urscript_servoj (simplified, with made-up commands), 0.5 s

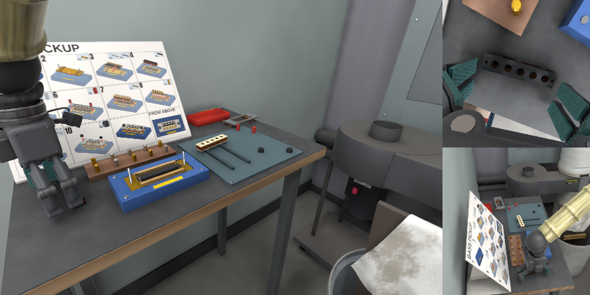R joints 129 -6 0 75 4 -55 -83, 904 -147 8, 0 -1 -100, -100 7 0, 112. Torso joints 496. Camera 455 -71 274, 55 -71 -44, -79 -62 1
servoj([2.2582, -0.1083, 0.0074, 1.3011, 0.0652, -0.9603, -1.4508])
rq_move(1)
set_torso([0.496])

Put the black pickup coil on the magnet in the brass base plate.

servoj([2.2620, -0.1073, 0.0082, 1.3073, 0.0651, -0.9495, -1.4513])
rq_move(46)
